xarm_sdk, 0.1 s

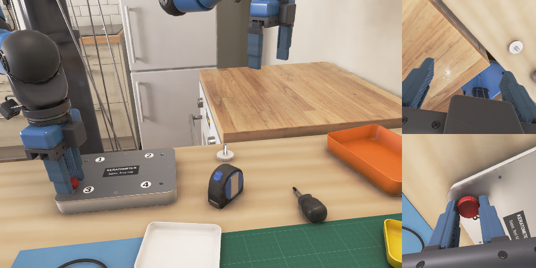R 496 -209 57, 0 0 -100, -63 78 0, 29. L 589 246 205, 0 0 -100, 0 -100 0, 94. Base. Camera 983 -314 371, -67 58 -47, 67 74 -4
right.set_servo_cartesian([495.8, -209.3, 57.3, -179.8, 0.2, -141.1])
right.set_gripper_position(262)
left.set_servo_cartesian([589.2, 245.7, 205.3, 180.0, 0.0, 0.0])
left.set_gripper_position(850)
base.move(0.0, 0.0, 0.0)

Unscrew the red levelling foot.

right.set_servo_cartesian([494.0, -209.8, 56.9, -179.9, 0.0, -114.1])
right.set_gripper_position(209)
left.set_servo_cartesian([588.9, 245.6, 205.5, 180.0, 0.0, 0.0])
